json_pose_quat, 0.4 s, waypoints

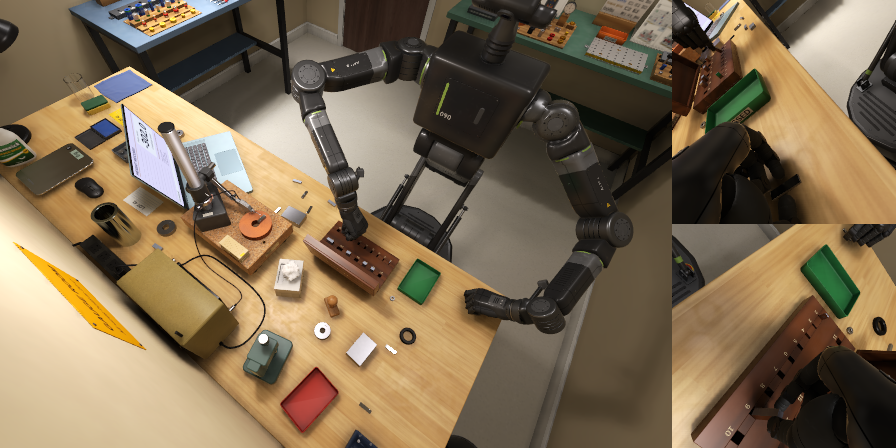R 452 -117 824, 16 -29 -94, -7 95 -31, 0, tips 15 38 125, 16 58 125, 7 45 66, -10 42 59, -21 40 54. L 388 341 756, 0 -5 -100, 1 100 -5, 8, tips 17 -30 106, 18 -63 108, 6 -43 74, -10 -41 66, -21 -40 59. Base. Camera 926 139 1712, -45 -29 -84, -59 80 4
{"right": {"position": [0.452, -0.117, 0.824], "rotation": [0.076, -0.045, 0.985, -0.152], "gripper": 0.000, "thumb": [0.015, 0.038, 0.125], "index": [0.016, 0.058, 0.125], "middle": [0.007, 0.045, 0.066], "ring": [-0.010, 0.042, 0.059], "little": [-0.021, 0.040, 0.054]}, "left": {"position": [0.388, 0.341, 0.756], "rotation": [0.000, -0.003, -1.000, 0.026], "gripper": 0.008, "thumb": [0.017, -0.030, 0.106], "index": [0.018, -0.063, 0.108], "middle": [0.006, -0.043, 0.074], "ring": [-0.010, -0.041, 0.066], "little": [-0.021, -0.040, 0.059]}, "base": [0.000, 0.000, 0.000]}

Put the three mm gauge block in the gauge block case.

{"right": {"position": [0.450, -0.118, 0.822], "rotation": [0.105, -0.028, 0.987, -0.115], "thumb": [0.016, 0.043, 0.123], "index": [0.017, 0.054, 0.124], "little": [-0.020, 0.040, 0.054]}, "left": {"position": [0.388, 0.340, 0.754], "rotation": [0.001, -0.003, -1.000, 0.027], "gripper": 0.000, "thumb": [0.017, -0.035, 0.106], "index": [0.018, -0.055, 0.108], "middle": [0.006, -0.043, 0.073]}}
